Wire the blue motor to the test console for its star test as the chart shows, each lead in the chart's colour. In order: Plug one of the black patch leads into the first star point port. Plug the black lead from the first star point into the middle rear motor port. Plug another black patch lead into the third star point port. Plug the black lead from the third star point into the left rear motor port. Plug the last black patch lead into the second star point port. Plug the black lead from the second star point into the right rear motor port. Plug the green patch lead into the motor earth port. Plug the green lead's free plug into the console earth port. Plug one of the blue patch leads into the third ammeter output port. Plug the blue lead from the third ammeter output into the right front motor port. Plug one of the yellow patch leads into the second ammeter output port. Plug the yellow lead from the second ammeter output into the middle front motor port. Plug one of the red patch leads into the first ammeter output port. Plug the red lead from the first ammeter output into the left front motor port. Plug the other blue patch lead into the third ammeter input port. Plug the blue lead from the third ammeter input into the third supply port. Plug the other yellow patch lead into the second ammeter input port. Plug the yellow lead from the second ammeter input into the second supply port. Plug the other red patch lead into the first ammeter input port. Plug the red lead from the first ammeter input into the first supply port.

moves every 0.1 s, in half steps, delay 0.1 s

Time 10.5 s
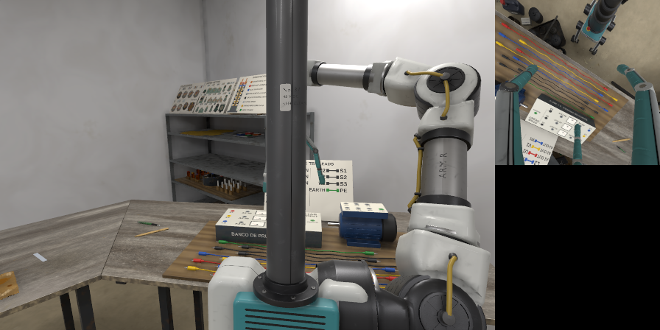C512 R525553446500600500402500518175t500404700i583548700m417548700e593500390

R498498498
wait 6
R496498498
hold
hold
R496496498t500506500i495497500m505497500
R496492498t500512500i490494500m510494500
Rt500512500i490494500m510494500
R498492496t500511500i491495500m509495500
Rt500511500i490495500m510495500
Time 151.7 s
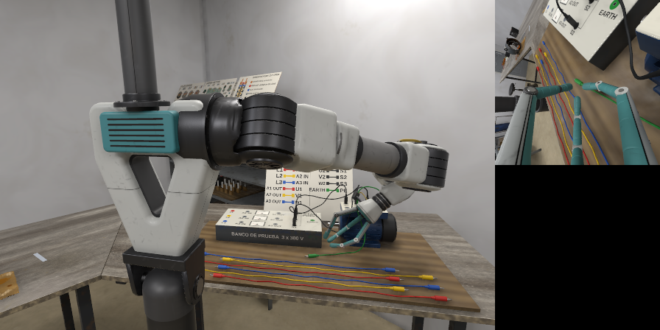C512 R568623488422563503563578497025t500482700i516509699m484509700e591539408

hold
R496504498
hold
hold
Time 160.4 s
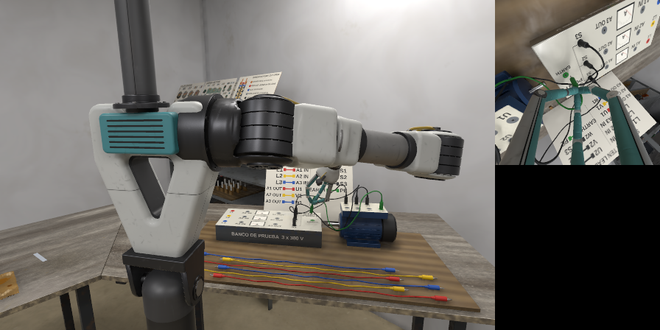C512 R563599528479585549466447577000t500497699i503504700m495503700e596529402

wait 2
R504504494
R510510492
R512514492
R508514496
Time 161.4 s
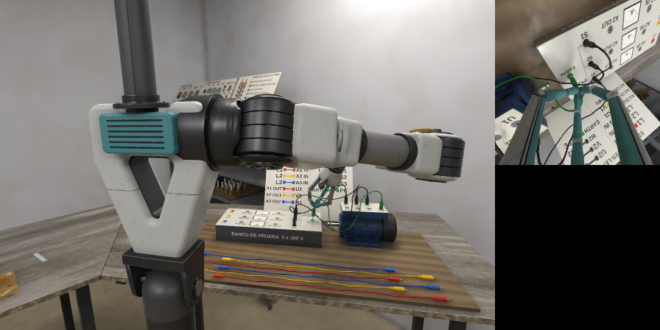C512 R565603528479585549466447577000t500497699i503504700m495503700e595531402

R492512504
R484512498
R484508496
hold
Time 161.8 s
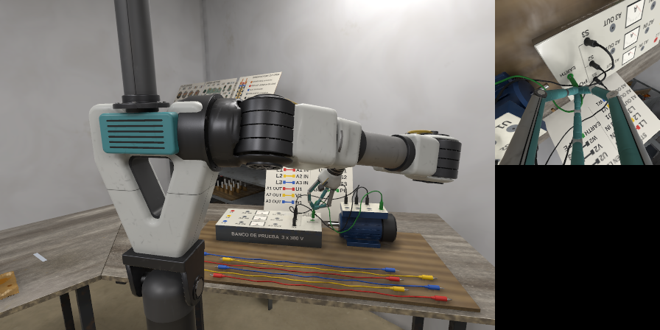C512 R565605529479585549466447577000t500498699i503504700m495503700e595532403

hold
R494502498
hold
hold
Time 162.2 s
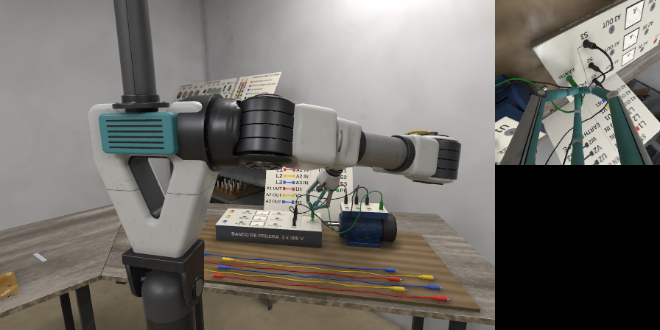C512 R564605528480584550466446577000t500498699i503504700m495503700e595532403

hold
R496510494t500535481i457473470m544474470
R496520490t500539478i453470465m549471465
R498528488t500540477i452470464m550471464
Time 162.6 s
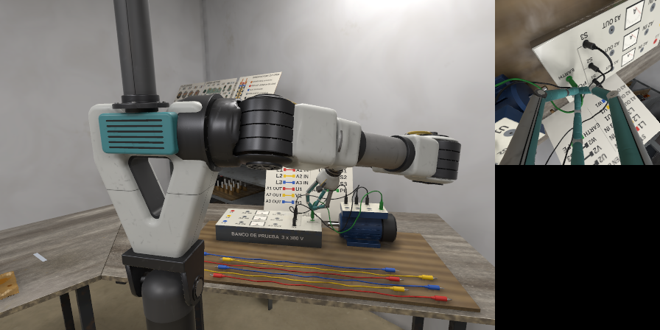C512 R564606528480584549466446577000t500498699i503504700m496503700e595532402

R500532490
R500532492t500539478i451469464
R500532494
hold
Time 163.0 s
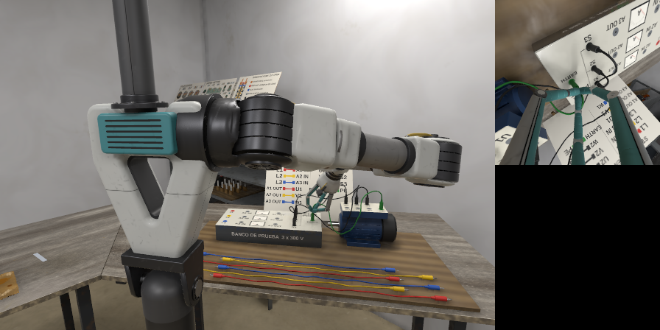C512 R564609527479584550466445577000t500501697i503506700m496505700e595533402

R498522494
hold
Rm550468464
Rt500536480
hold
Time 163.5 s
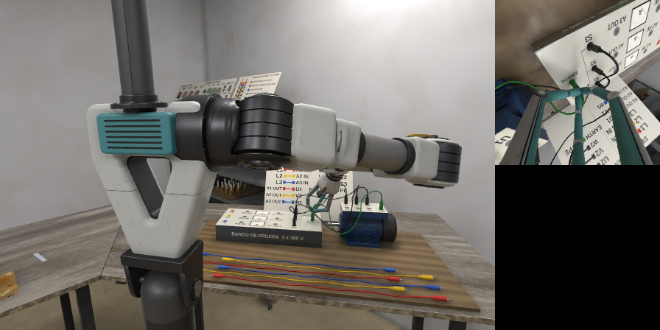C512 R564609527479584551466445576000t500501697i503506700m496506700e595534401

hold
R496510496
R496498498
R494492500
R494488500t500536480i452468464m549469464
R494492500t500525487i464475476m538476476
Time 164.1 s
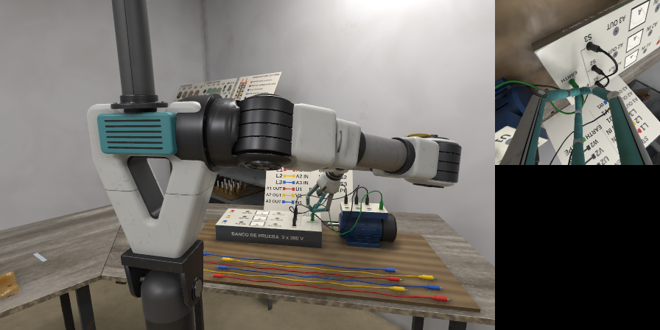C512 R564608528479584550466446577000t500501697i503506700m496505700e595533402

R494496498t500503497i488489492m513490492e500492504
Rt500487502i507500499m494501499
R496496496t500494502i503499499m499500499
R500482488t500492502i508502500m495504500
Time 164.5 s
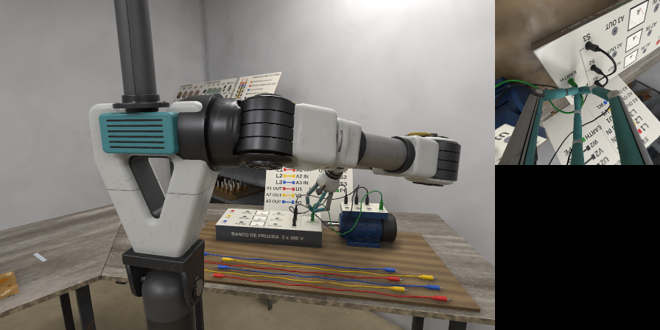C512 R564608528479585549466447578005t500491699i507504699m492504699e595532402

R506464478t500491500i510505500m490506500
R509436464498502500500t500491500i508505500m490506500
R509418450494506504500t500495500m495503500
R497412442488516510500
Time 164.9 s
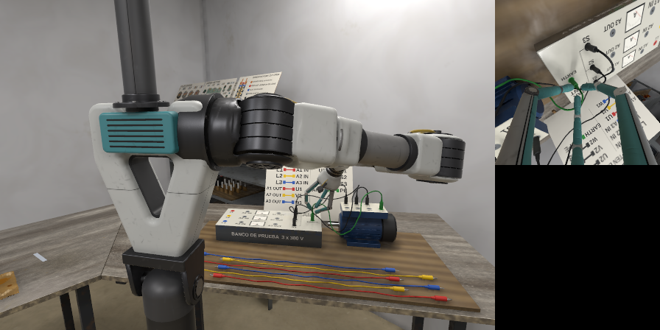C512 R565602525480585549467447578025t500482699i516509699m483510699e597529398

R481418442480526516500m501499500
R457438449474532521500
R439456455472534523500
R425478464472536523500
